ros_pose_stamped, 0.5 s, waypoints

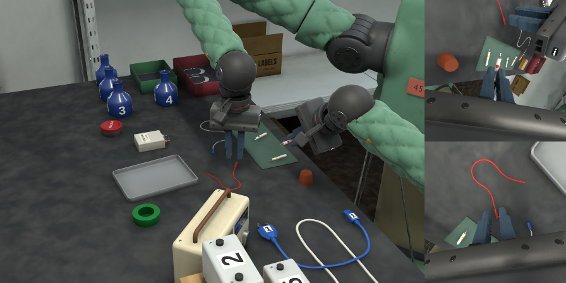R 523 -390 47, 0 -1 -100, 29 -96 1, 15. L 484 -257 100, -35 -64 -69, -33 -60 73, 6. Camera 1475 84 693, -75 -42 -50, -48 87 -1
right_pose: {position: {x: 0.5233, y: -0.3900, z: 0.0467}, orientation: {x: 0.989, y: 0.149, z: 0.002, w: 0.003}}
right_gripper: {position: 0.0149}
left_pose: {position: {x: 0.4840, y: -0.2572, z: 0.1003}, orientation: {x: 0.889, y: -0.229, z: -0.099, w: 0.384}}
left_gripper: {position: 0.0059}

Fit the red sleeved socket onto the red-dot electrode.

right_pose: {position: {x: 0.5260, y: -0.3888, z: 0.0111}, orientation: {x: 0.989, y: 0.145, z: -0.002, w: -0.001}}
left_pose: {position: {x: 0.4840, y: -0.2576, z: 0.1000}, orientation: {x: 0.889, y: -0.229, z: -0.099, w: 0.384}}
left_gripper: {position: 0.0000}
